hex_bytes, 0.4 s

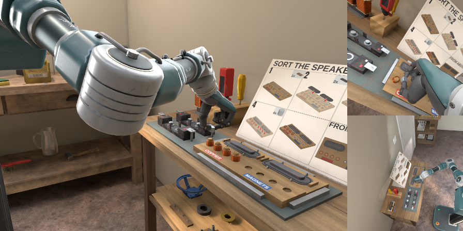R 115 260 717, -10 99 5, 87 6 49, 4, tips 18 33 106, 19 59 108, 6 45 63, -10 43 56, -22 42 51. Base. Camera 334, 0 28 96, 100 0 0

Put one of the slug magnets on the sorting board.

3A28197C787987D7FEFFF8078187F48017E87FD800800800800800800800800800800800800
